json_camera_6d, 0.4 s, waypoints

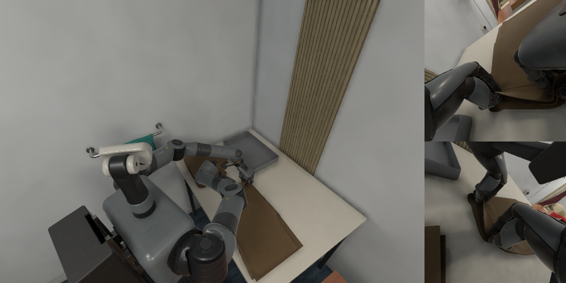R 107 296 1213, 14 77 62, 93 10 -34, 1, tips 17 35 124, 24 53 125, 6 54 125, -13 48 121. L 211 259 1245, 11 78 61, -79 -31 54, 0, tips 17 -36 123, 24 -51 124, 6 -51 123, -13 -48 121. Base. Camera 1034, -8 -76 -64
{"right": {"position": [0.107, 0.296, 1.213], "rotation": [0.326, -0.631, 0.704, 0.934, 0.102, -0.341], "gripper": 0.001, "thumb": [0.017, 0.035, 0.124], "index": [0.024, 0.053, 0.125], "middle": [0.006, 0.054, 0.125], "ring": [-0.013, 0.048, 0.121]}, "left": {"position": [0.211, 0.259, 1.245], "rotation": [-0.610, 0.540, -0.580, -0.785, -0.311, 0.536], "gripper": 0.000, "thumb": [0.017, -0.036, 0.123], "index": [0.024, -0.051, 0.124], "middle": [0.006, -0.051, 0.123], "ring": [-0.013, -0.048, 0.121]}, "base": [0.000, 0.000, 0.000]}

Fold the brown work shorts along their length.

{"right": {"position": [0.107, 0.299, 1.214], "rotation": [0.326, -0.625, 0.710, 0.936, 0.106, -0.336], "gripper": 0.000, "thumb": [0.022, 0.076, 0.104], "index": [0.022, 0.030, 0.114], "middle": [0.006, 0.042, 0.119], "ring": [-0.012, 0.047, 0.121]}, "left": {"position": [0.212, 0.262, 1.247], "rotation": [-0.616, 0.532, -0.581, -0.781, -0.311, 0.542], "gripper": 0.000, "thumb": [0.022, -0.072, 0.105], "index": [0.022, -0.031, 0.114], "middle": [0.006, -0.040, 0.119], "ring": [-0.012, -0.048, 0.121]}, "base": [0.000, 0.000, 0.000]}
